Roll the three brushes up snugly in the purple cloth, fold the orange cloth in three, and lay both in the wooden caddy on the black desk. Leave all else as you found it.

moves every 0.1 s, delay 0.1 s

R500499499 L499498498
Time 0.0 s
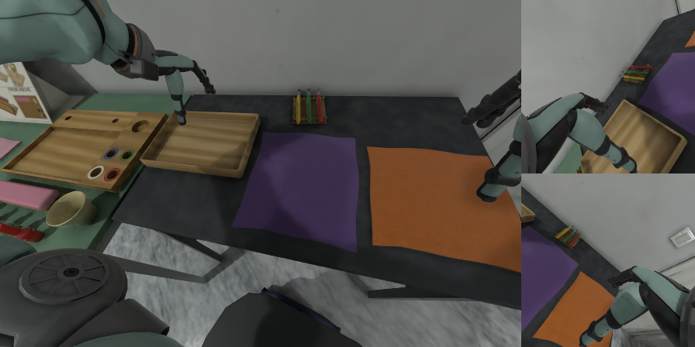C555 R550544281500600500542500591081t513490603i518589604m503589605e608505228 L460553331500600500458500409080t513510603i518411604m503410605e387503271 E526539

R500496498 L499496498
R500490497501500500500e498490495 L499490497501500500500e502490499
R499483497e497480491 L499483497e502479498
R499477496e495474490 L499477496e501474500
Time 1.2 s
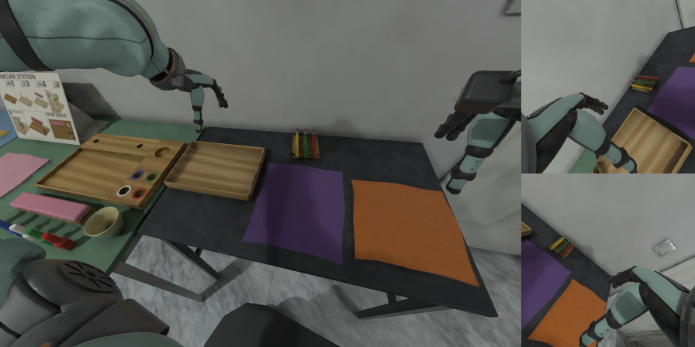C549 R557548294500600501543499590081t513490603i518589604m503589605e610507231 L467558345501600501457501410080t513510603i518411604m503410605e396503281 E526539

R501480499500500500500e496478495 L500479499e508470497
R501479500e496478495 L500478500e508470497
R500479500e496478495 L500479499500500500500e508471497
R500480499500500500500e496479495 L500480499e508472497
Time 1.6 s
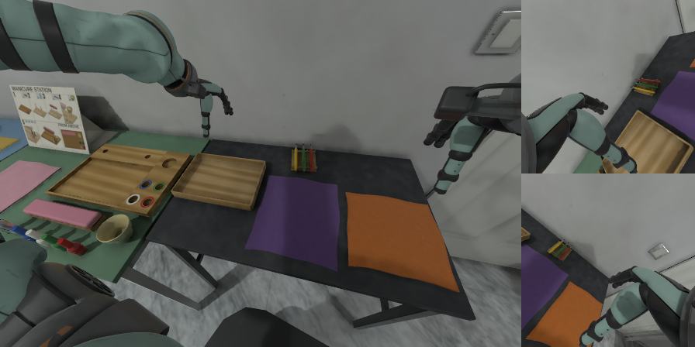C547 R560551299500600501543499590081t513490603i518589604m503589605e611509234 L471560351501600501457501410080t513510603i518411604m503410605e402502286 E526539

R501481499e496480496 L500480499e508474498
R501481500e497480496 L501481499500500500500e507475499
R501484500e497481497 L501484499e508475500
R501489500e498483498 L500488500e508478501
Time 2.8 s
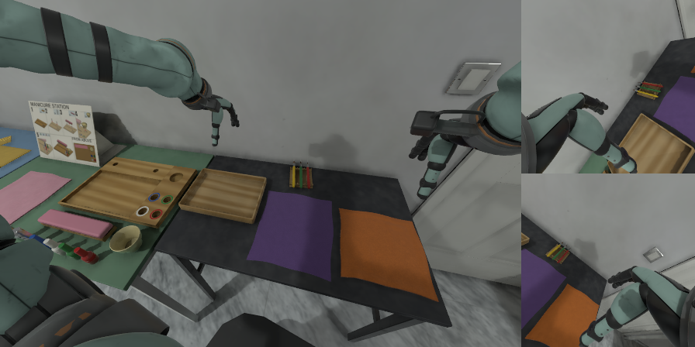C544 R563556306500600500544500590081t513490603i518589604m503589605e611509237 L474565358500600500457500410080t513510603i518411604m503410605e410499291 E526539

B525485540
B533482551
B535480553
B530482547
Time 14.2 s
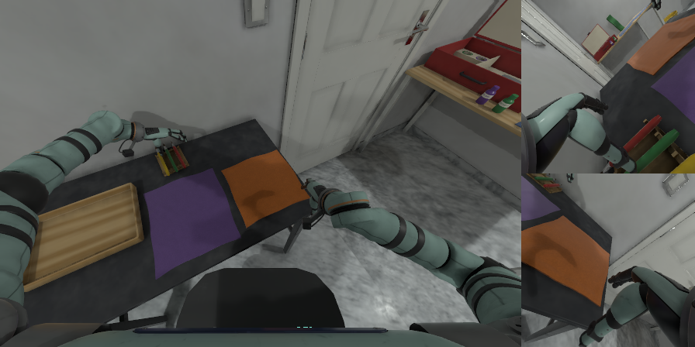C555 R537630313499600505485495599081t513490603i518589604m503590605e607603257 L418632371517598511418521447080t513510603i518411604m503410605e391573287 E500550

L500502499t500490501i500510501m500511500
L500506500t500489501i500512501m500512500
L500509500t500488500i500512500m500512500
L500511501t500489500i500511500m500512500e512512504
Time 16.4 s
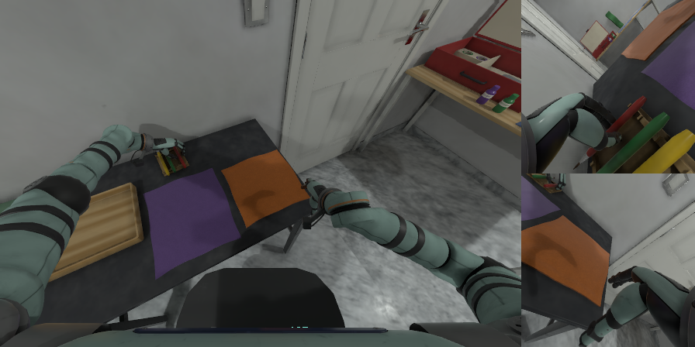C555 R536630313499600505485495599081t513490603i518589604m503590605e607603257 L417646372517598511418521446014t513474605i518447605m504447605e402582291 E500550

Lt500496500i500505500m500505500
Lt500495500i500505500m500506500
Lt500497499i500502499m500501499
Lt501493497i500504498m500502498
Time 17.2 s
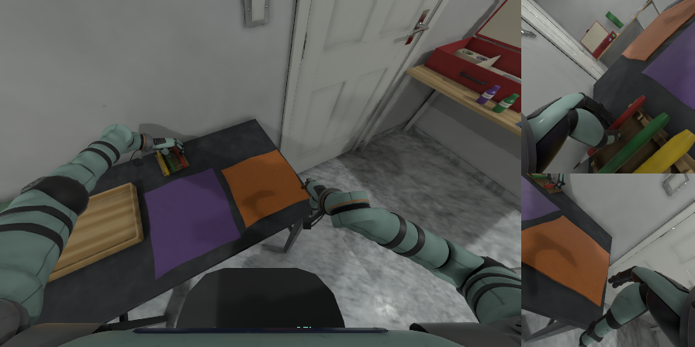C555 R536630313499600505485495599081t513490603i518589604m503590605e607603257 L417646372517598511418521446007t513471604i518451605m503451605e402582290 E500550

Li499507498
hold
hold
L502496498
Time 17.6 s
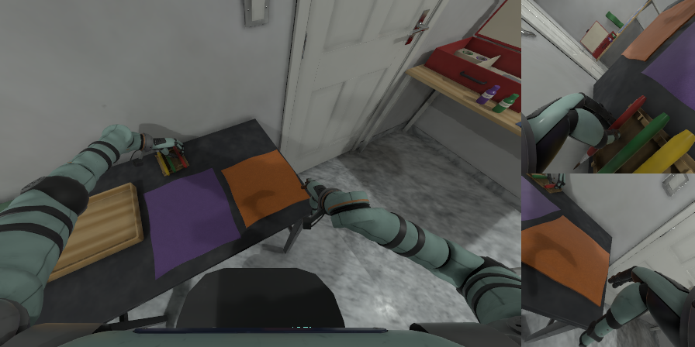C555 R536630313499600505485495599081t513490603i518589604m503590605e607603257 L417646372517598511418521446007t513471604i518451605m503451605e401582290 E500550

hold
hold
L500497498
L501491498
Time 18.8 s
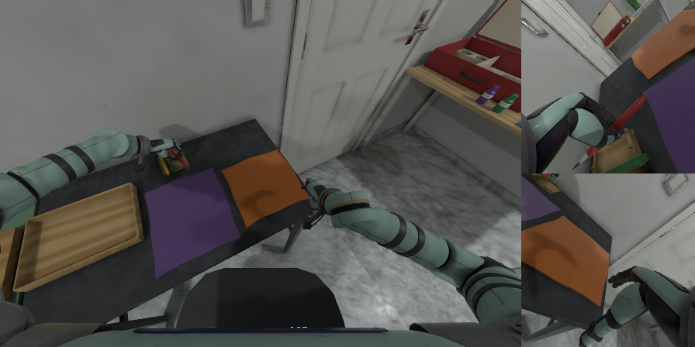C555 R537630313499600505485495599081t513490603i518589604m503590605e607603257 L423635359512598512433517428007t513471604i518451605m503451605e380572274 E500550

L515499468497486499500
L517499467497486499500
L518499465497484500500
L516498465498482501500
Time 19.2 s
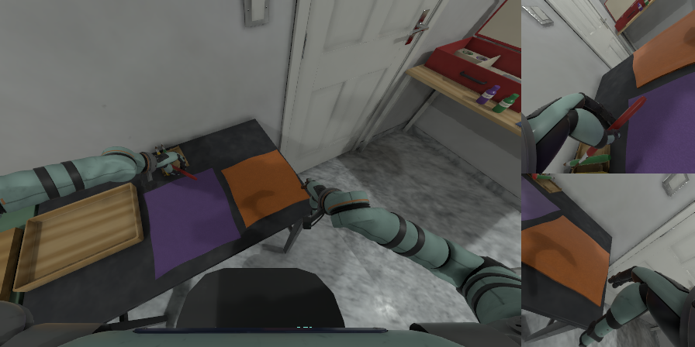C555 R536630313499600505485495599081t513490603i518589604m503590605e607603257 L430635344510599510451514414007t513471604i518451605m503451605e374563268 E500550

L515498466498481501500
L516499466498481500500
L516500465498482500500
L517500464497482501500
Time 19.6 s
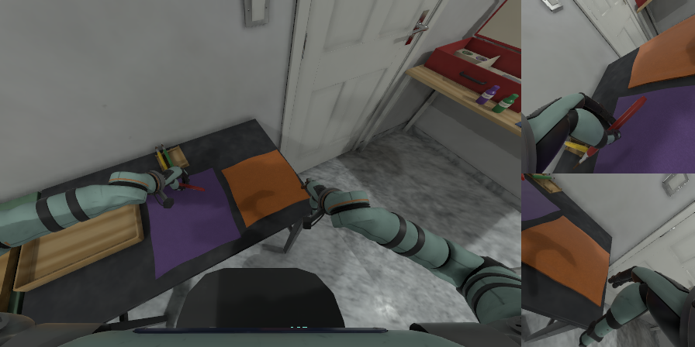C555 R537630313499600505485495599081t513490603i518589604m503590605e607603257 L437635329506599510477511403007t513471604i518451605m503451605e372574258 E500550

L517500464497482501500
L516500464497482501500
L516500464497482501500
L517501464497482501500
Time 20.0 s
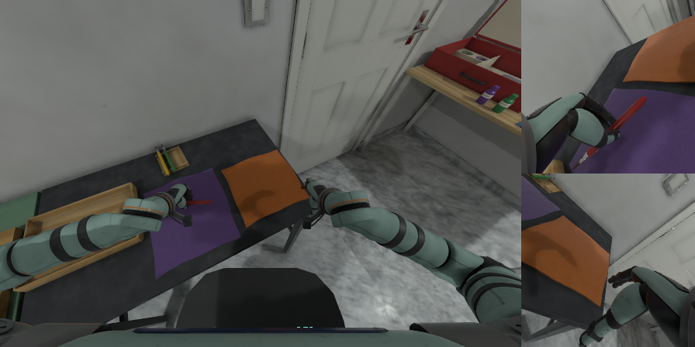C555 R536630313499600505485495599081t513490603i518589604m503590605e607603257 L443635313503600508505508400007t513471604i518451605m503451605e376586252 E500550

L518501464496482502500e530544486
L517501466496483502500
L515501469497483501500t500490497m500503499
L513506473497485501500
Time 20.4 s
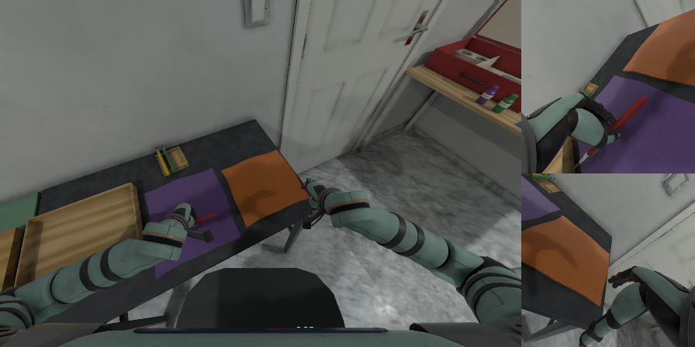C555 R536630313499600505485495599081t513490603i518589604m503590605e607603257 L450636298501600504532504405007t513471604i518451605m503451605e388604244 E500550

L511514477497490502500
L508520484498495501500e509507491
L504522492
L500519498
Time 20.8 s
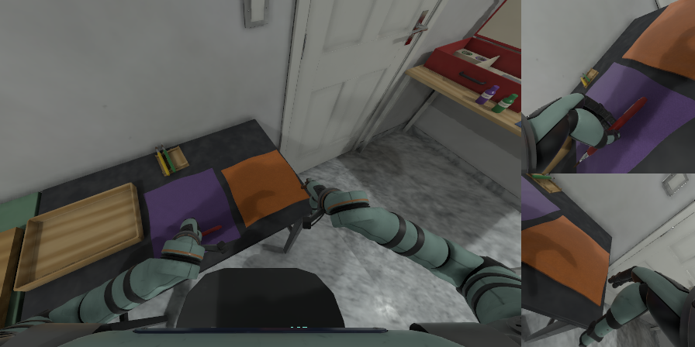C555 R536630313499600505485495599081t513490603i518589604m503590605e607603258 L454642290499600502544502410007t513471604i518451605m503450605e399614236 E500550

L500512499
L500505499
hold
hold
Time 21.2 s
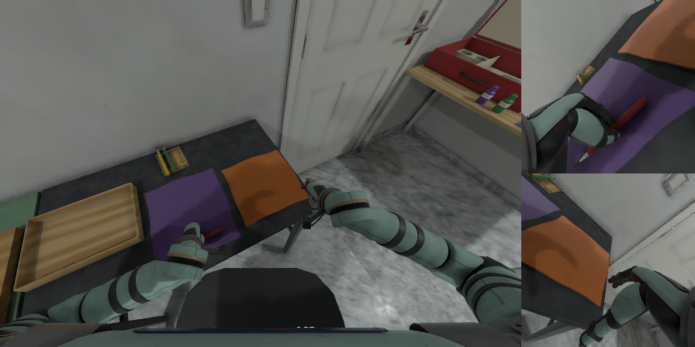C555 R536630313499600505485495599081t513490603i518589604m503590605e607603257 L454647290499600502544502410007t513471604i518451605m503450605e397613236 E500550

hold
L500499499
hold
hold
L500500499
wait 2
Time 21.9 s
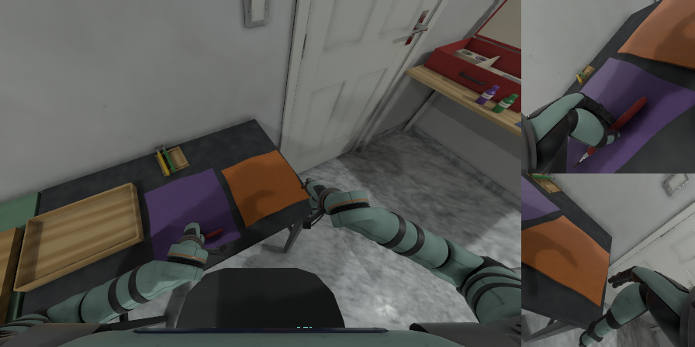C555 R536630313499600505485495599081t513490603i518589604m503590605e607603257 L454648290499600501544501410007t513471604i518451605m503450605e397613236 E500550

hold
Lt500495499i500504499m500502500
Lt500501500i500501500m500501500
Li500499500m500499500
Lt500501500i500498500m500498500
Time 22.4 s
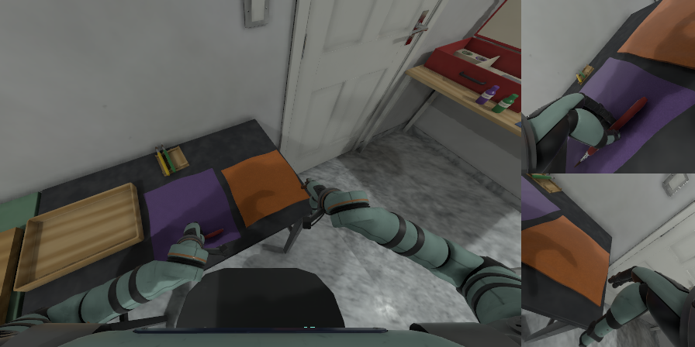C555 R536630313499600505485495599081t513490603i518589604m503590605e607603257 L454648290499600501544502410009t512472604i518451606m503450606e397613236 E500550

Lt500501500i500497500m500497500
Lt500502500i500497500m500497500
Lt500505500i500494500m500495500
hold
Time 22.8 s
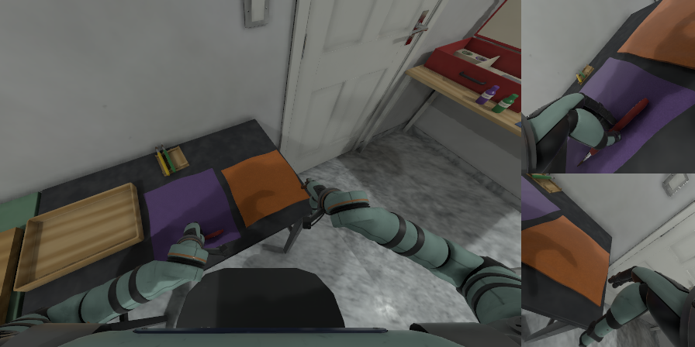C555 R536630313499600505485495599081t513490603i518589604m503590605e607603257 L454648290499600501544502410013t512474604i518448606m503447605e397613236 E500550

hold
hold
hold
hold
L499494499
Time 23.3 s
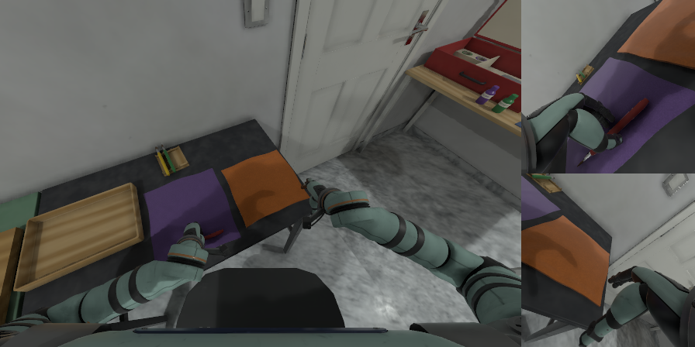C555 R536630313499600505485495599081t513490603i518589604m503590605e607603257 L454648290499600501544502410022t512478604i518443606m503443606e397613236 E500550

L499486499
L499478502e505504500
L496470508e508505503
L492473514501504500500
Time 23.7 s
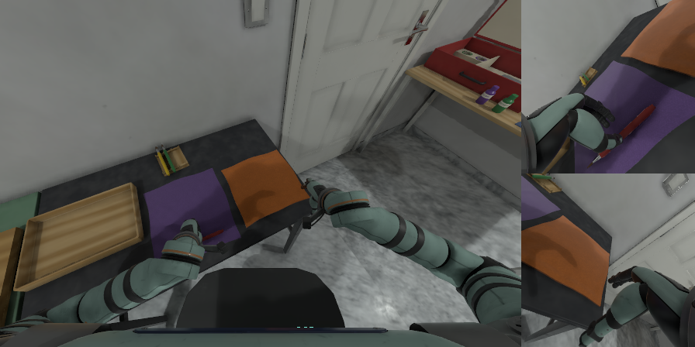C555 R536630313499600505485495599081t513490603i518589604m503590605e607603258 L453641291500600501544501410022t512478604i518443606m503443606e398613236 E500550

L490486517502511500500
L487495521503516500500
L483498527503518500500
L481499531502518499500
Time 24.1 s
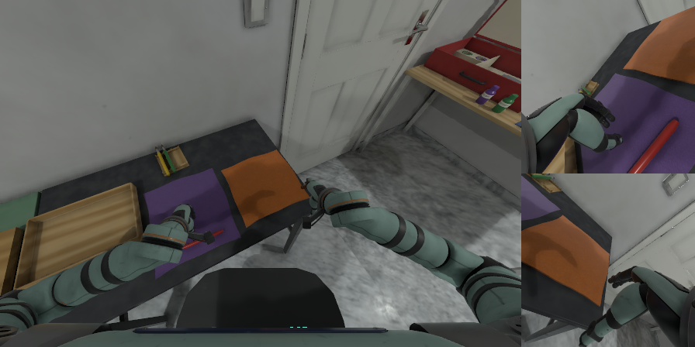C555 R536630313499600505485495599081t513490603i518589604m503590605e607603257 L448635300500600504527504404022t512478604i518443606m503443606e389605244 E500550

L481499533502518499500
L481498533503519499500e474453512
L481498533503519498500e479456509
L480499533503518498500e486463508
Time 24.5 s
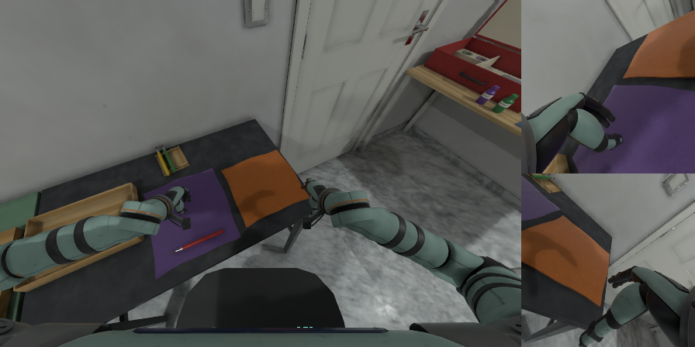C555 R536630313499600505485495599081t513490603i518589604m503590605e607603257 L440636315502600507499507400022t512478604i518443606m503443606e375585251 E500550

L480499533503518499500
L480499532503519499500
L480499532503519498500
L481499533503518498500
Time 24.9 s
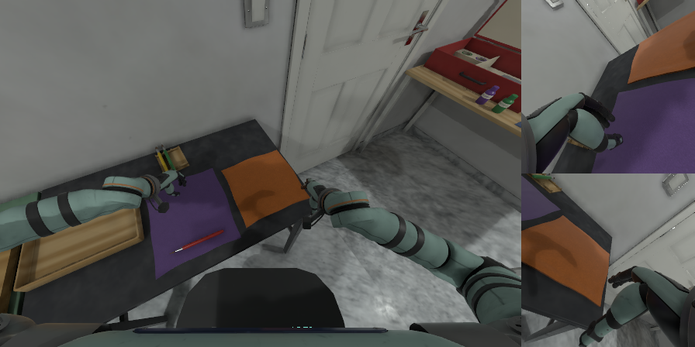C555 R537630313499600505485495599081t513490603i518589604m503590605e607603257 L432636329506599509472511405022t512478604i518443606m503443606e371571256 E500550

L481499533503518499500
L484499528502516499500
L488498520502511499500
L491498514502508500500e508479521
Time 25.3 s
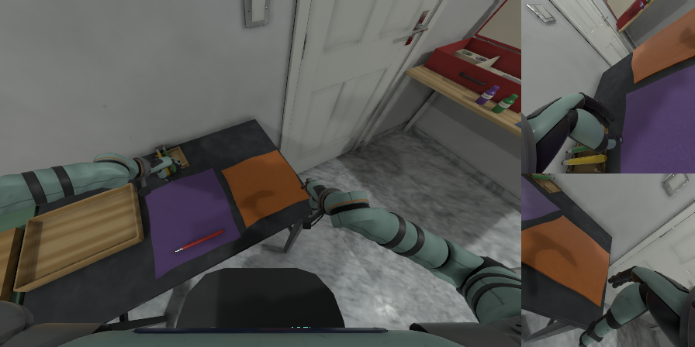C555 R537630313499600505485495599081t513490603i518589604m503590605e607603257 L425636343511599510449515415022t512478604i518443606m503443606e372560266 E500550

L491498513502507501500e507489516
L491497515502506501500e503508504
L489498519501510500500e503530498
L485499526502515499500
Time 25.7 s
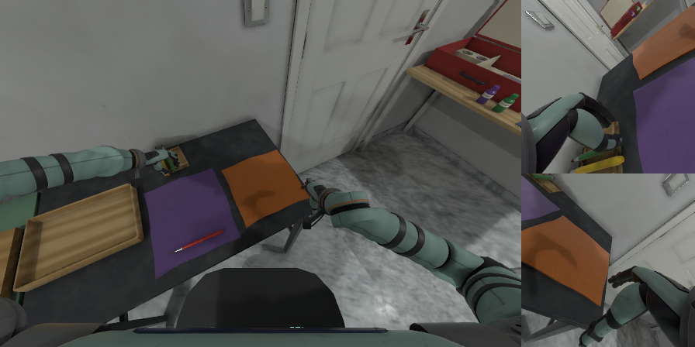C555 R536630313499600505485495599081t513490603i518589604m503590605e607603257 L420636350511599512440516421022t512478604i518443606m503443606e374556271 E500550

L482499531503517499500
L481498533503518499500
L485498527503515499500
L491499517502510500500
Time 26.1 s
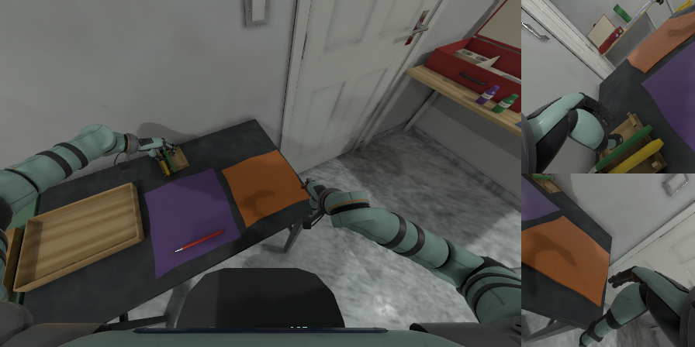C555 R537630313499600505485495599081t513490603i518589604m503590605e607603257 L413636364517598511422521440022t512478604i518443606m503443606e382572277 E500550

L496499507501505501500
L499498501
hold
L500498499
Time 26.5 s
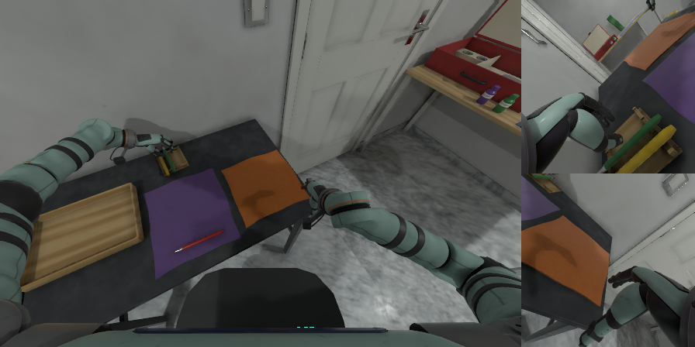C555 R536630313499600505485495599081t513490603i518589604m503590605e607603257 L411636367518598512419521446022t512478604i518443606m503443606e389575283 E500550

hold
hold
hold
L502497499
hold
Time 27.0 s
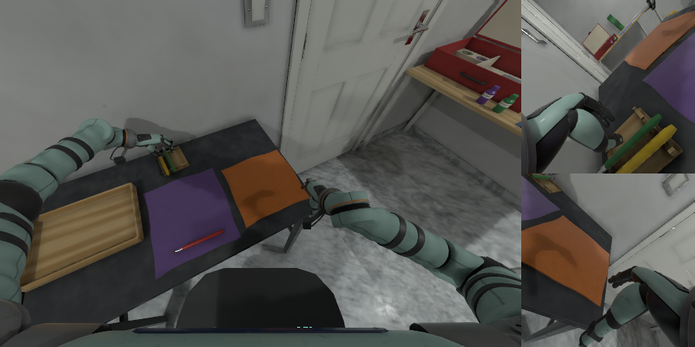C555 R536630313499600505485495599081t513490603i518589604m503590605e607603257 L411636367518598512419521446022t512478604i518443606m503443606e389575283 E500550

L501498499
hold
hold
L498504499500501500500e508510502
L496510499e512515504
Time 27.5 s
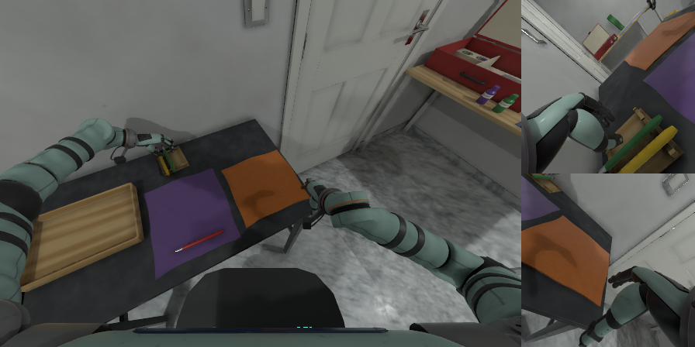C555 R537630313499600505485495599081t513490603i518589604m503590605e607603257 L411636367518598512418521446022t512478604i518443606m503443606e389575283 E500550

L497514499e513512505
L498515499e514511506
L499513498e513510506
L501510498e511507505
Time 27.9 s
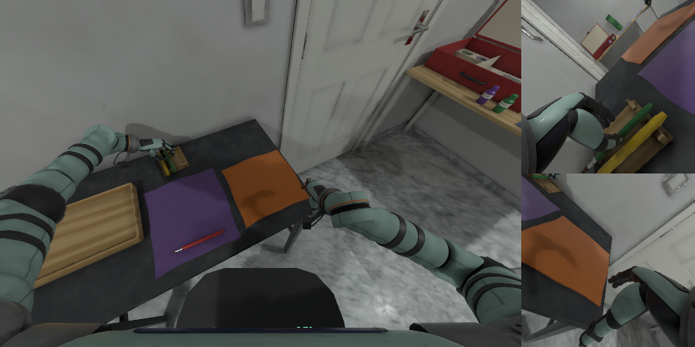C555 R537630313499600505485495599081t513490603i518589604m503590605e607603257 L409643367518598511418521447022t512478604i518443606m503443606e394580285 E500550

L501506499e508504505
L500502499
L501500499
hold
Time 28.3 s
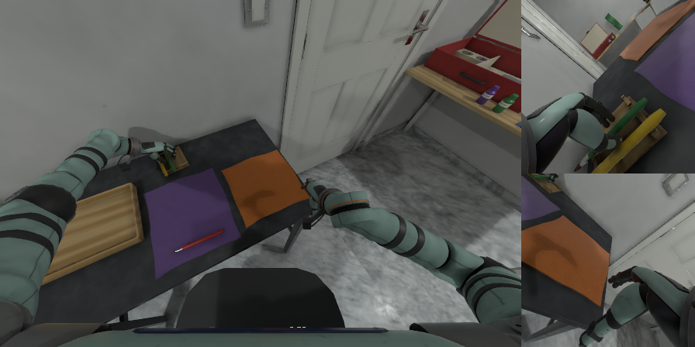C555 R536630313499600505485495599081t513490603i518589604m503590605e607603257 L409646367518598511418521447022t512478604i518443606m503443606e397583286 E500550

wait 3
Lt500496500i500504500m500504500
Lt500494500i500506500m500506500
Li500506500
Lt500495500i500507500m500506500
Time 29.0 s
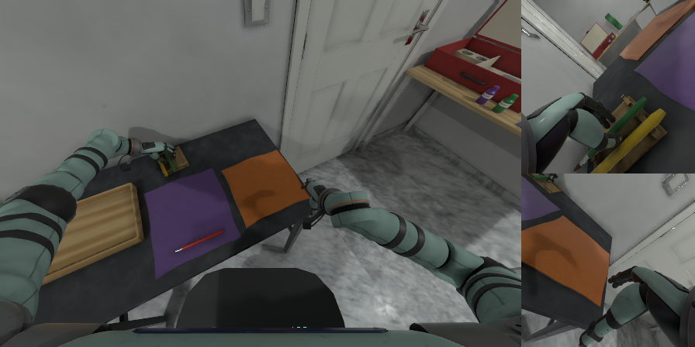C555 R536630313499600505485495599081t513490603i518589604m503590605e607603257 L409646367518598511418521447016t512475605i518446606m503446606e397583286 E500550

Lt500496500i500507500m500506500
Lt501500500m500504500
Lt501496498i499503498m501501498
Lt501490497i499505497m501502498
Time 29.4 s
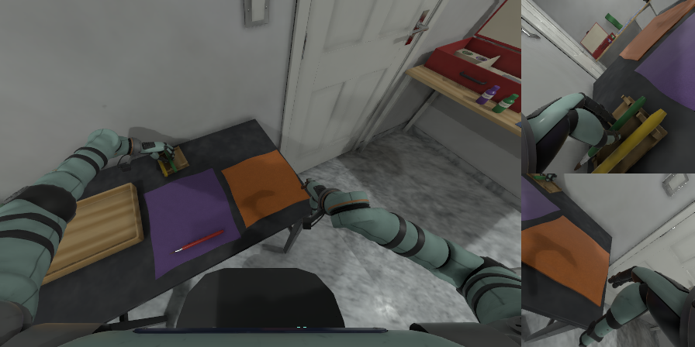C555 R536630313499600505485495599081t513490603i518589604m503590605e607603257 L409646367518598511418521447009t512473605i518451607m503451606e397583286 E500550

Lt501486496i499506497
hold
Lt501489497m500503499
Lm500504498
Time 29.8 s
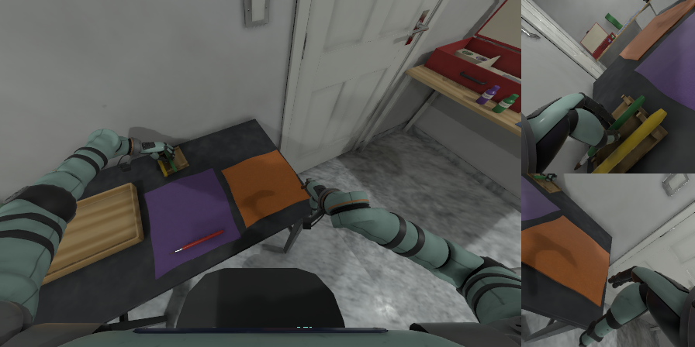C555 R537630313499600505485495599081t513490603i518589604m503590605e607603257 L409646367518598511418521447007t513471604i517451605m504451605e397583286 E500550

Li500508497
L500497499
L500491499
L501483498
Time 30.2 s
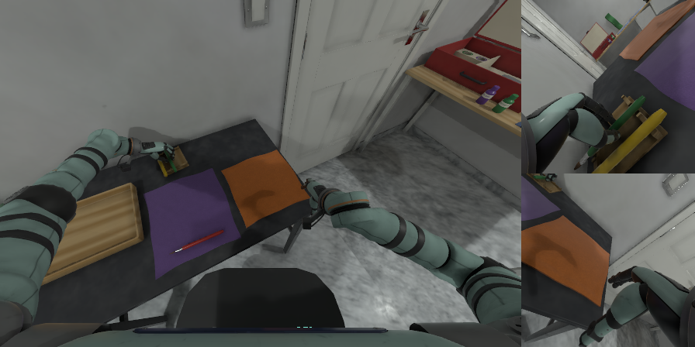C555 R536630313499600505485495599081t513490603i518589604m503590605e607603257 L409646367518598511418521447007t513471605i518452605m504451605e397583286 E500550

L504476492
L508473486500497500500
L510481481499491501500
L512492478498485500500
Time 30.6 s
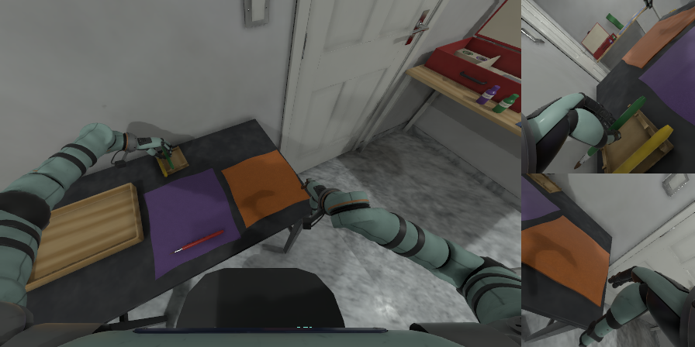C555 R536630313499600505485495599081t513490603i518589604m503590605e607603257 L411637365517598512419520445007t513471605i518452605m504451605e387579279 E500550

L516497474497483500500
L518499471497482500500
L518499470498483500500
L518499469498484500500
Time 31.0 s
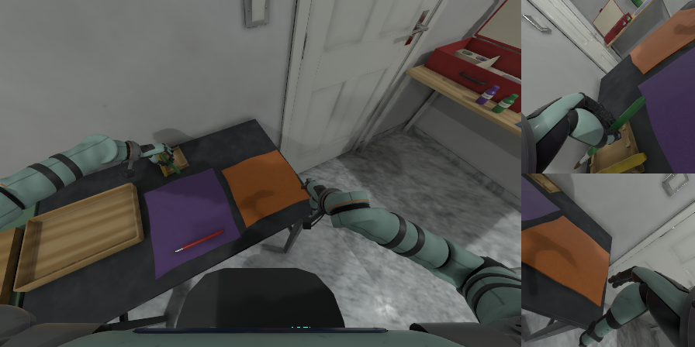C555 R537630313499600505485495599081t513490603i518589604m503590605e607603257 L417636354512599511436517425007t513471605i518452605m504451605e376571267 E500550

L520499468497484500500e491491486
L521499468497484499500
L519499469498482500500
L518498470498481501500
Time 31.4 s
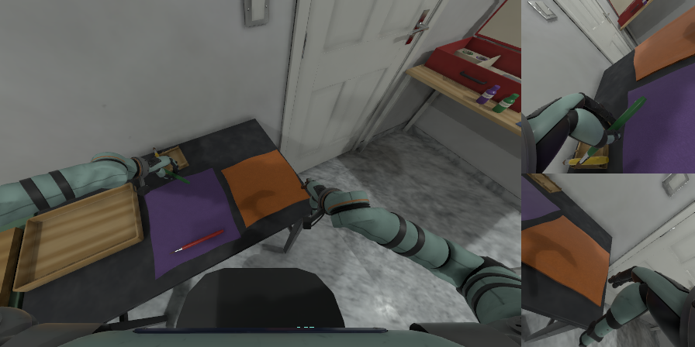C555 R536630313499600505485495599081t513490603i518589604m503590605e607603257 L425636340509599510456513411007t513471605i518452605m504451605e371567260 E500550

L518498470498481501500t501489496i499506498m500503499
L518499470498482501500
L518500470497482501500
L519500469497482500500
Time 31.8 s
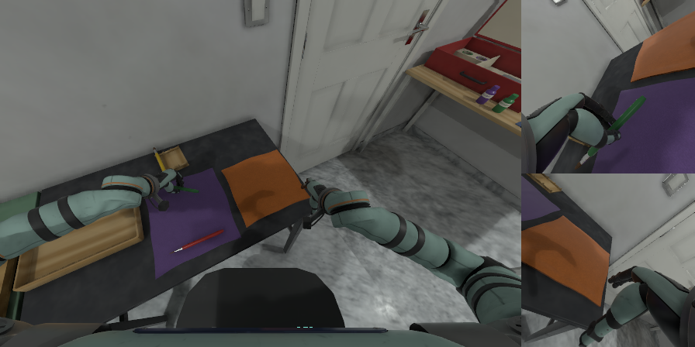C555 R537630313499600505485495599081t513490603i518589604m503590605e607603257 L433636327505599510482510402007t513471604i517451605m504451605e372578251 E500550

L519500469497482501500
L518500469497482501500
L519501469497482501500
L519501468497482502500
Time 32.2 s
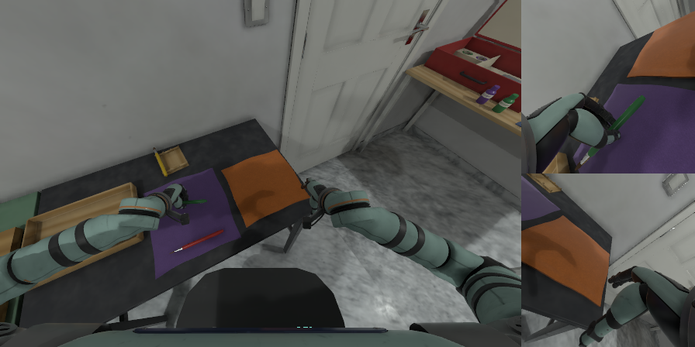C555 R536630313499600505485495599081t513490603i518589604m503590605e607603257 L440636313503600507510507401007t513471604i517451605m503451605e378592246 E500550

L518501471496482502500
L516502475496482501500e541539484
L514508478497487501500e533528484
L512515481498492501500e522516486
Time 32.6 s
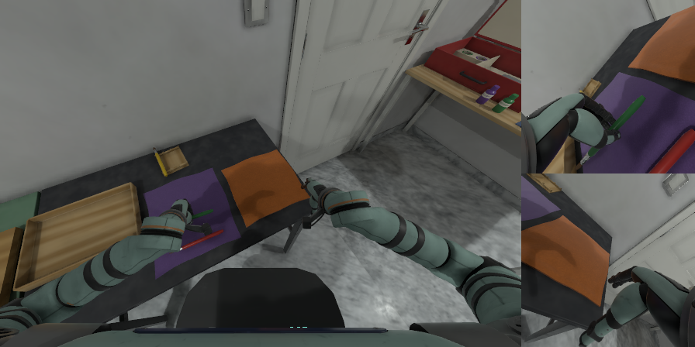C555 R536630313499600505485495599081t513490603i518589604m503590605e607603257 L447636301500600503537503407007t513471604i517451605m503451605e393609239 E500550

L508521487499496501500e508506492
L503523495e498498500
L500518498e495497502
L500509499e497498502
